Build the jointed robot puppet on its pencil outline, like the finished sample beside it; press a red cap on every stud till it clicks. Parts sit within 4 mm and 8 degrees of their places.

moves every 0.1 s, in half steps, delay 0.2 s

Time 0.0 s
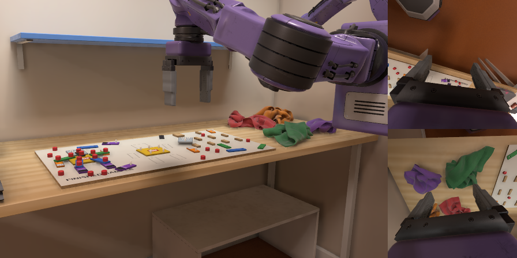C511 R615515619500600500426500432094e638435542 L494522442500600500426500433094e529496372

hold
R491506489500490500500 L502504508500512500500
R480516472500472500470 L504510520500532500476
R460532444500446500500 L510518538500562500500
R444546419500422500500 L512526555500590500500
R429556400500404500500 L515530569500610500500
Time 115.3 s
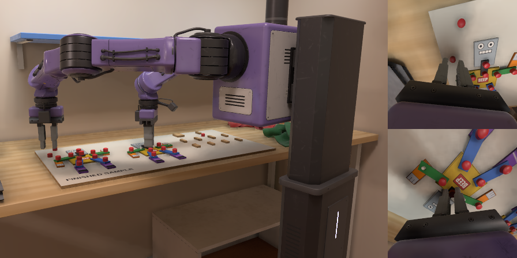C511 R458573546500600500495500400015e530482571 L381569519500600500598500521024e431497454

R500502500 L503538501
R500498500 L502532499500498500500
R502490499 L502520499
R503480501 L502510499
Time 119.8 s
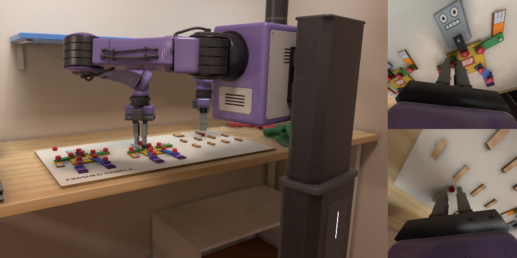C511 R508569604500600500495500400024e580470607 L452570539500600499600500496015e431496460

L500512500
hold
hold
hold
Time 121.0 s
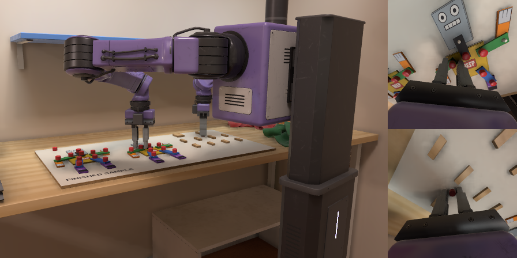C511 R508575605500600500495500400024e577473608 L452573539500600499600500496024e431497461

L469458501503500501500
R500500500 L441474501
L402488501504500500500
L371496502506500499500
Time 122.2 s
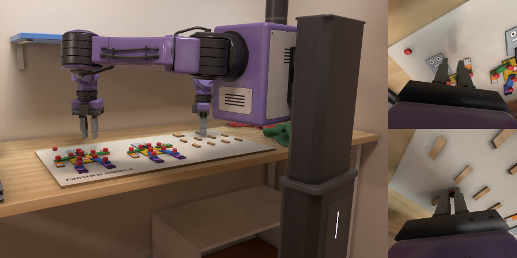C511 R508573605500600500495500400015e578473608 L405565540500600507600500495024e431495458

R452474429 L396510502
R432484401e423484467 L426514502505500502500
R421494381e407492460 L458518503
R417498374e401498452 L480518502
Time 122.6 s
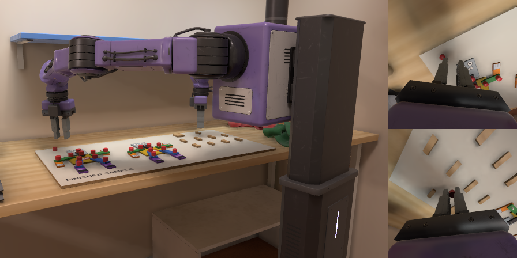C511 R504566599500600500495500400015e576468605 L383566540501599510600499495024e432497468

R416500373e401502445 L494514501
R417500374e404504438 L498508501
R423500380e411508437
R429500391e423512439
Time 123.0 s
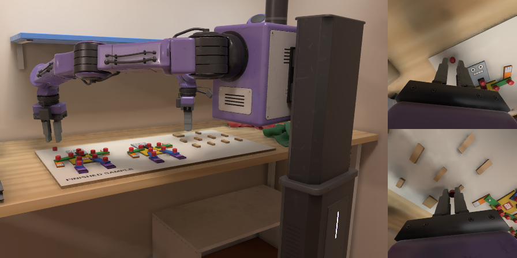C511 R490565579501600500495500400015e559467598 L377569540501599512600500495024e433500473

R445498416
R460500440
R478506469
R491512484
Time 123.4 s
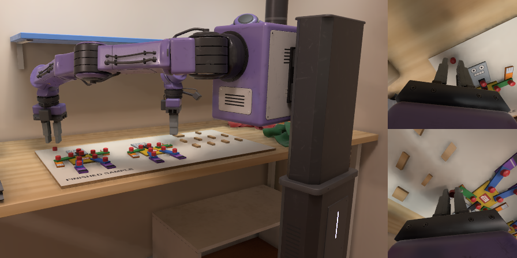C511 R478565560500600500495500400015e546468587 L377569540500599512600500495024e433500473

R498512496
hold
R500504500
hold
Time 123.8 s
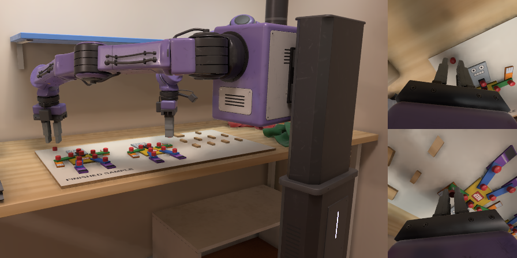C511 R476567556500600500495500400015e543470585 L377569540500599512600500495024e433500473

hold
hold
R500502500
R497504499
R497510499
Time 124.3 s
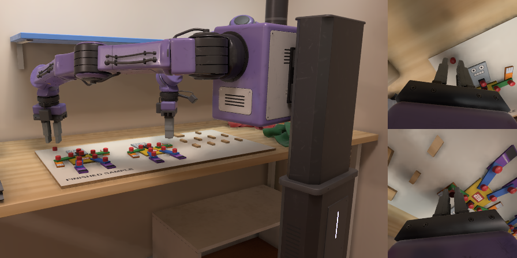C511 R476567556500600500495500400015e542470584 L377569540500599512600500495024e433500473

R499514498
R500516500
R500518500
R501518502
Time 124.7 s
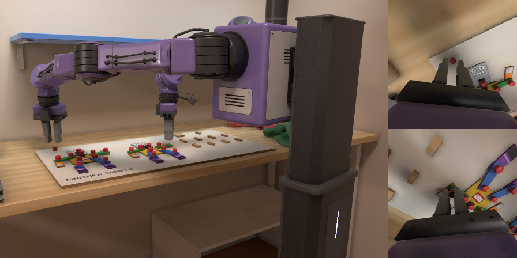C511 R475569556500600500495500400015e542471584 L377569540500599512600500495024e433500473

R500518500
R500516500
R500512500
R502508499
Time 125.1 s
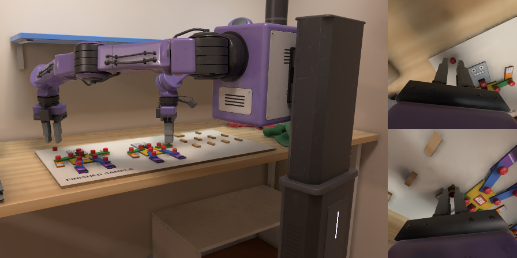C511 R475572556500600500495500400015e541472584 L377569540500599512600500495024e433500473

hold
hold
hold
R500502500500500500510 L503516501
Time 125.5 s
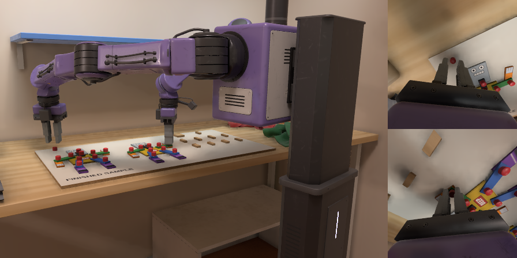C511 R475573556500600500495500400015e541473584 L377569540500599512600500495024e433500473

L504530500
L504538500
R500498500 L503532501
R500490500 L501520502
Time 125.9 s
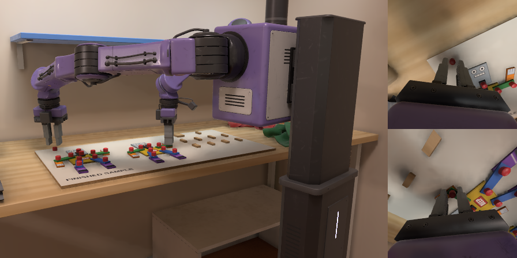C511 R475573556500600500495500400025e540473584 L378572540501599512600500495024e433501473

R503480501e508492507 L501512502
R504464503e514484508
R508454507e520476512 L502502499500500500476
R524458519e530470518
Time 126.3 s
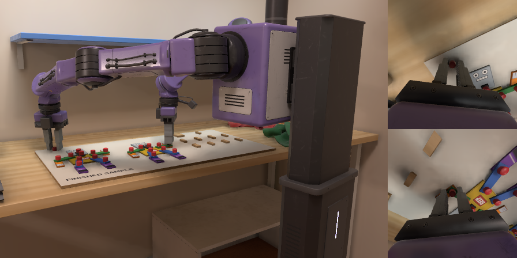C511 R475571556500600500495500400025e541472584 L378576540501599512600500495024e434503474

R543470533500500500540e543470529
R570480553500500500540e565468544
R592484572500500500540e585468556
R608486584499500498536e602470560
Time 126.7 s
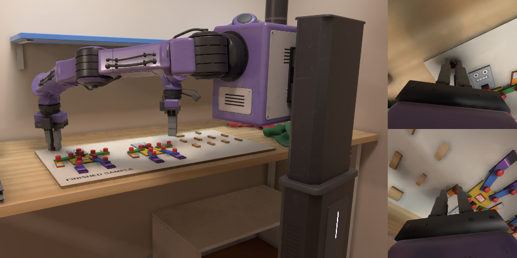C511 R480565559499600500495500400042e545468587 L378576540501599512600500496015e434503474

R614486588e612474559 L501496502
R617488588e618480554 L500490500
R616488587e624486546 L500480500
R609488582e621492538 L504464500
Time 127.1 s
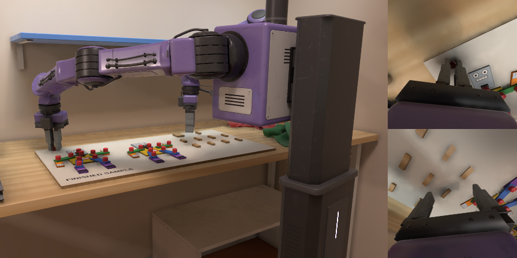C511 R497563573499600500495500400094e561463596 L378576540501599512600500496015e434503474

R598490574e614498529 L512452500
R578492560 L530450504500498500500
R557496542 L554456507500494500500
R531496524 L593472515500490500500
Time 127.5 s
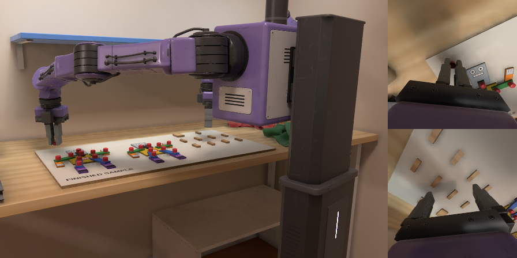C511 R514561586499600499495499400094e581461604 L379570540500599512600500496015e433500472

L629486518500488500500
R505500504 L652494524500486500500
L663498522499484498500
L666500523499484498500e498500476
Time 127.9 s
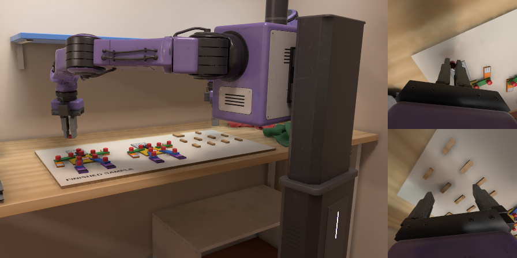C511 R519560590500600500495500400094e590461605 L394565543499599512600501501015e432496463

L666502523499484498500e500502491
L666502523501484497500e499504503
L664500524501484497500e500502521
L654500523501484497500e499504532
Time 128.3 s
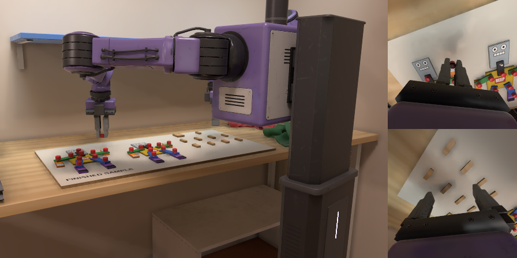C511 R520560591500600500495500400094e590461605 L421565547498599512599501510015e431496458

L640500521499486498500e501504538
L609500515500490500500e501504536
L576502510500492500500e505506529
L544506505
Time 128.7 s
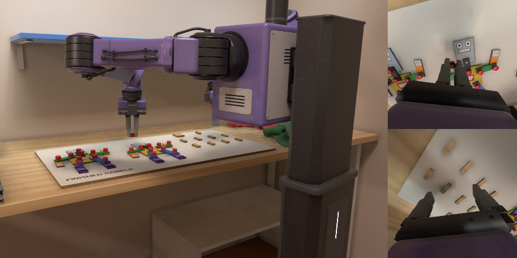C511 R520560591500600500495500400094e590461605 L446565551497599512598500519015e431496462

L520512503
L507512501
L500510500
hold
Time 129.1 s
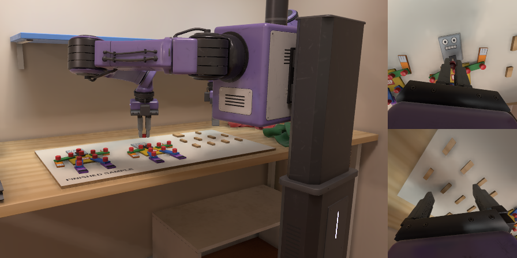C511 R519560591500600500495500400094e590462605 L453566552497599512598501521015e432497466

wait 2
L501502502
L502504504
L502510504
L501514502
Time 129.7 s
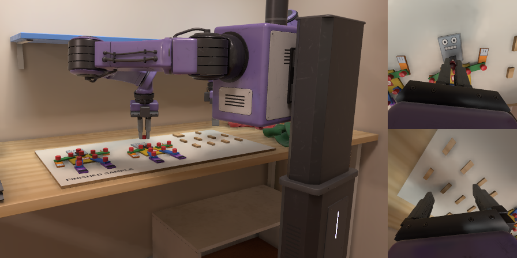C511 R519560591500600500495500400094e590462605 L453567552497599512598501521015e432497466

L500518500
L500518500
L500518500
L500516500
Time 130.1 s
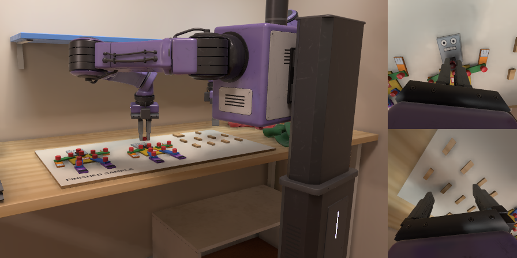C511 R519560591500600500495500400094e590462605 L454569552497599512598500521015e432498467

L500516500
L500514500
hold
hold
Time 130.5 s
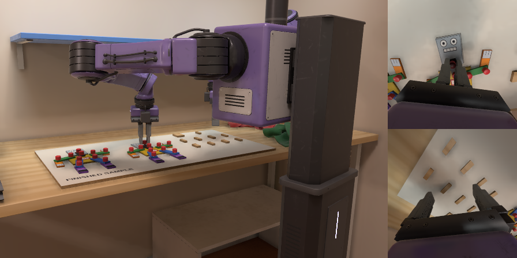C511 R519560591500600500495500400094e590462605 L454572552497599512598500521015e432500467

hold
L500502500499500498510
L500502500499500498509
hold
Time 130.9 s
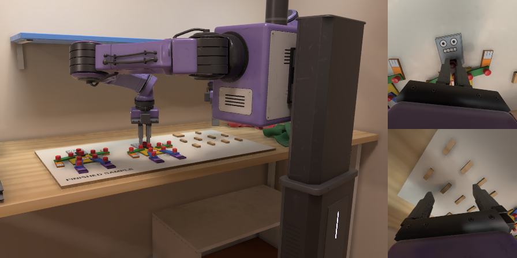C511 R520560591500600500495500400094e590462605 L454573552497599512598501521015e432500467

hold
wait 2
L500494500
L500484500
L500476500
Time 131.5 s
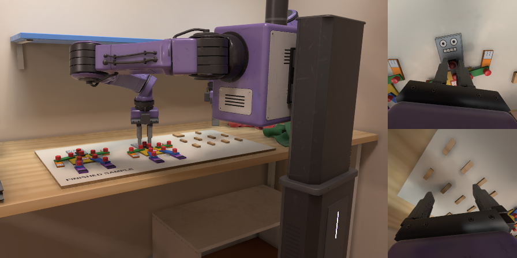C511 R519560591500600500495500400094e590462605 L454573552498599511598500521024e432500467

L500472500
L502476499496500500500
L502484499487500498500
L500492500482500496476
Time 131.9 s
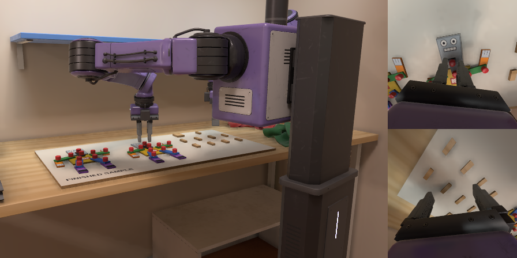C511 R519560591500600500495500400094e590462605 L454570552498599511598500521024e432499467

L500500500481500494500
L500506500485500497500
L500512500
L500514500
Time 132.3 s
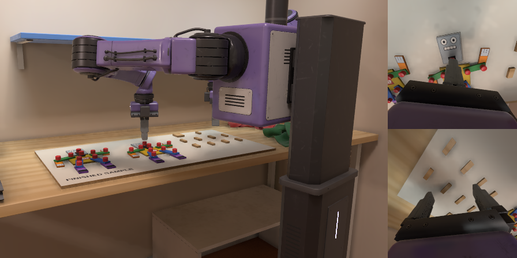C511 R519560591500600500495500400094e590462605 L454569552500600502598500521000e433497471

L499516498
L499514498
hold
L502508499
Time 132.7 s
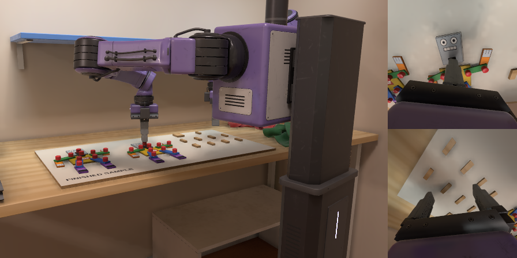C511 R519560591500600500495500400094e590462605 L454571552500600500598500521000e433497473

R500500500
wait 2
L499514498
L499520498
L499526498
L499528498
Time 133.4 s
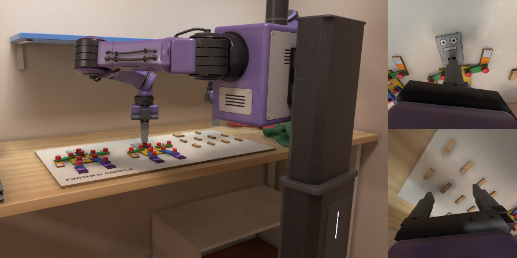C511 R520560591500600500495500400094e590461605 L454571552499600500598501521000e433497473

L499528498
hold
hold
L499518498
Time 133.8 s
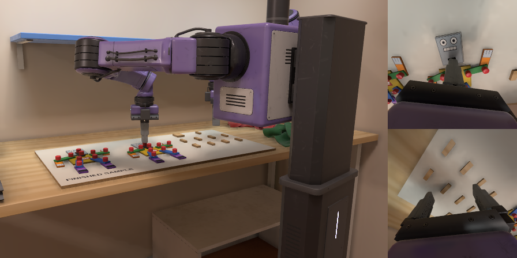C511 R520560590500600500495500400094e590461605 L454571552499600501598501521000e433498473

L499508498
L499498498
L503490496
L513484482
L525480466
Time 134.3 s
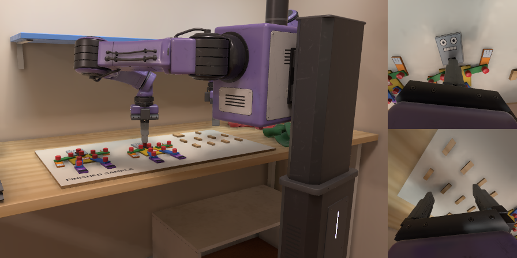C511 R520560591500600500495500400094e590462605 L454571552500600500598500521000e433497473

L528486460
L525496466
L513506479
L507514492
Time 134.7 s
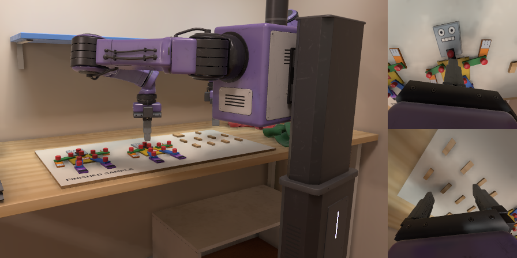C511 R520560591500600500495500400094e590462605 L457569547499600500598500521000e432496470

L503518496
L502520499
L499520498
L499522498
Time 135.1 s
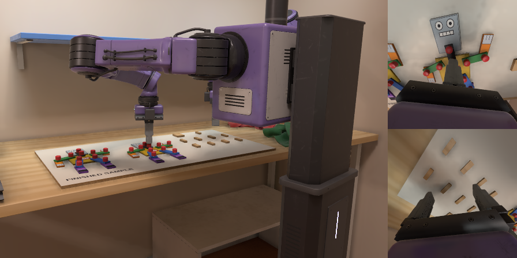C511 R519560591500600500495500400094e590461605 L459571546500600500598500521000e432497468

L499526498
L499530498
hold
hold
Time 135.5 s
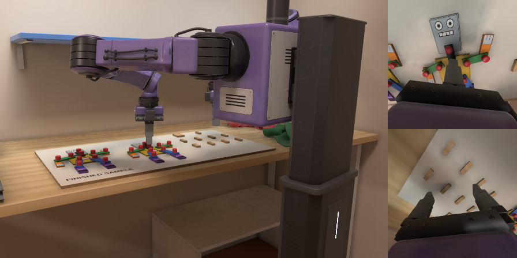C511 R520560590500600500495500400094e590461605 L459571546499600501598501521000e432497468

hold
L499518498
L499508498
L499498498
Re498500501 L496490497e499502494
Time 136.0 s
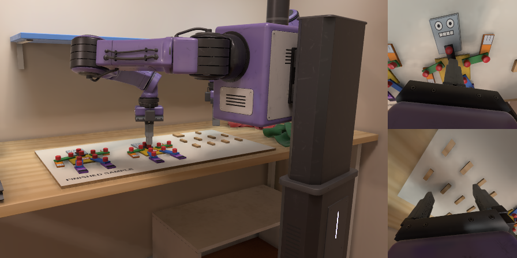C511 R520560590500600500495500400094e590462605 L459571546499600501598501521000e432497468

L481484483
L467482468
L464488463
L469498469
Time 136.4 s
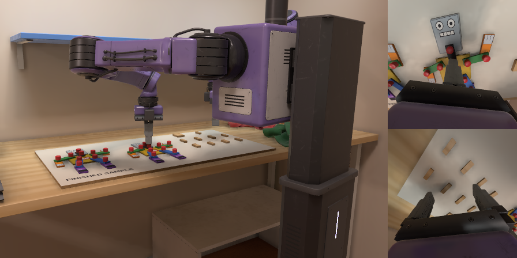C511 R519560591500600500495500400094e590462605 L458570545500600500598500521000e432497467

L480506481
L491512491
L498516496
L500518500
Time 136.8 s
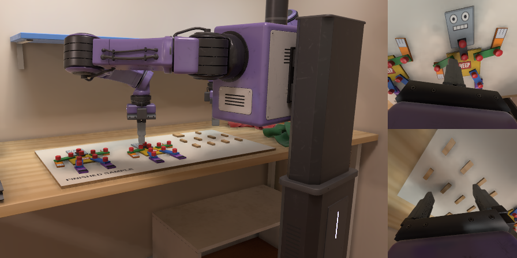C511 R519560591500600500495500400094e590461605 L452569540500600500598500521000e431496460

L500520500
L499522498
L499526498
L499528498
